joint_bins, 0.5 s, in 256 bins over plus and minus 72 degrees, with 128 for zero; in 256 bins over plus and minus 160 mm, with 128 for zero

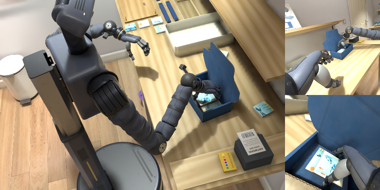R joints 17 13 -24 107 5 -81 35, 543 -126 825, 1 14 -99, 99 -11 0, 96, tips 15 -10 124, 21 101 126, 4 103 125, -13 103 122, -28 101 104. L joints -27 52 14 127 103 -49 -32, 362 216 926, 4 -57 -82, -71 56 -42, 70, tips 15 -4 124, 21 -89 125, 4 -89 125, -13 -90 122, -27 -91 109. Torso joints 701. Base. Camera -60 -965 2030, 21 63 -75, 88 -45 -13

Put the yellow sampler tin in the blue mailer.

135 134 133 147 138 108 119 255 128 128 128 128 129 127 128 128 128 128 128 128 128 128 128 128 128 128 128 128 128 128 186 128 128 128 128 128 128 128 128 128 128 128 128 128 128 128 128 128 128 128
